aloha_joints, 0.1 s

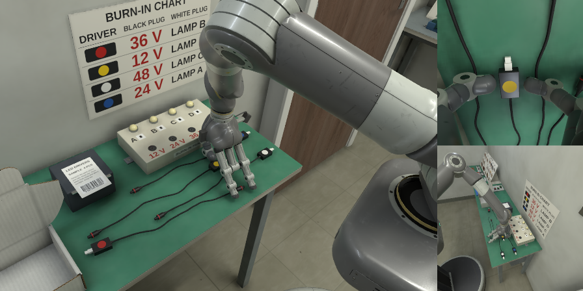R joints -32 62 -47 109 53 53 126, 550 -56 6, -4 1 -100, -96 29 4, 35, tips 0 -30 158, 30 122 159, 0 28 160, -30 123 159. Torso joints 789. Base. Camera 137 560 754, 42 -61 -67, -78 -62 8
[-0.552, 1.076, -0.829, 1.910, 0.923, 0.931, 2.208, 0.23, 0.000, -0.030, 0.158, 0.030, 0.122, 0.159, 0.000, 0.028, 0.160, -0.030, 0.123, 0.159, 0.789, 0.000, 0.000, 0.000]

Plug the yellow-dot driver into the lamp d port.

[-0.550, 1.080, -0.824, 1.909, 0.934, 0.923, 2.204, 0.23, 0.000, -0.030, 0.158, 0.030, 0.126, 0.157, 0.000, 0.028, 0.160, -0.030, 0.126, 0.157, 0.789, 0.000, 0.000, 0.000]
